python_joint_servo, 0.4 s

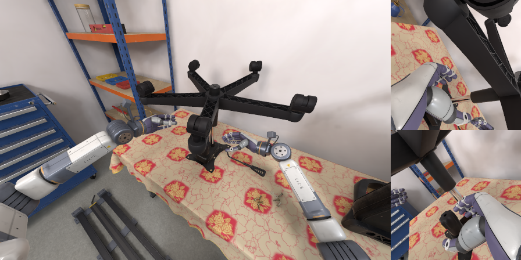R joints 30 26 -21 91 -94 52 -156, 609 -75 884, -12 92 -37, 99 16 7, 63, tips 15 9 125, 21 86 126, 4 88 125, -12 88 122, -28 88 109. L joints 40 59 -40 111 -119 29 -70, 620 183 990, 33 -94 -12, -88 -35 31, 80, tips 15 -1 125, 21 -95 125, 4 -97 125, -12 -97 122, -28 -97 106. Torso joints 601. Base. Head 8 38. Camera 135 12 1325, 78 11 -62, 14 -99 0
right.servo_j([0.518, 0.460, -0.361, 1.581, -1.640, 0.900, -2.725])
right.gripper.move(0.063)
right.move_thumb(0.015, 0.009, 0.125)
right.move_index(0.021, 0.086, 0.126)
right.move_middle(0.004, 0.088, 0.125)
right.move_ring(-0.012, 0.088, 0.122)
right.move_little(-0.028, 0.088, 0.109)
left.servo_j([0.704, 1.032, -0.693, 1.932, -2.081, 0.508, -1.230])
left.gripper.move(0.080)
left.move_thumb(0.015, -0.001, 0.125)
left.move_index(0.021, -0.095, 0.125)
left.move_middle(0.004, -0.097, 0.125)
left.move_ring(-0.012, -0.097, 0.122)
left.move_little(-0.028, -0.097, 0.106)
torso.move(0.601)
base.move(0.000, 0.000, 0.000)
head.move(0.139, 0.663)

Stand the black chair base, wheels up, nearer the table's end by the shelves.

right.servo_j([0.633, 0.320, -0.304, 1.246, -1.482, 0.875, -2.927])
right.gripper.move(0.061)
right.move_thumb(0.015, 0.009, 0.124)
right.move_index(0.021, 0.085, 0.126)
right.move_middle(0.004, 0.085, 0.125)
right.move_ring(-0.012, 0.086, 0.122)
right.move_little(-0.028, 0.088, 0.110)
left.servo_j([0.687, 0.732, -0.697, 1.760, -2.347, 0.322, -1.338])
left.gripper.move(0.083)
left.move_thumb(0.015, 0.002, 0.124)
left.move_index(0.021, -0.097, 0.125)
left.move_middle(0.004, -0.096, 0.125)
head.move(0.141, 0.664)
